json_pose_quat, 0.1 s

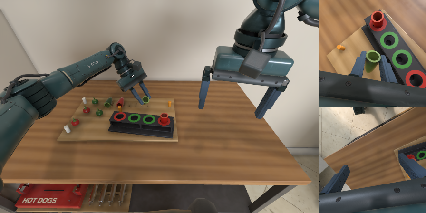R 387 -66 273, 0 0 -100, 0 100 0, 110. L 570 207 109, -12 -55 -83, -79 56 -25, 30. Base. Camera 111 22 482, 74 19 -65, 25 -97 0
{"right": {"position": [0.387, -0.066, 0.273], "rotation": [0.000, 0.000, -1.000, 0.000], "gripper": 0.110}, "left": {"position": [0.570, 0.207, 0.109], "rotation": [0.180, 0.409, -0.864, 0.231], "gripper": 0.030}, "base": [0.000, 0.000, 0.000]}

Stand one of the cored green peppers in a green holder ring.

{"left": {"position": [0.557, 0.200, 0.115], "rotation": [0.230, 0.446, -0.823, 0.264], "gripper": 0.027}}
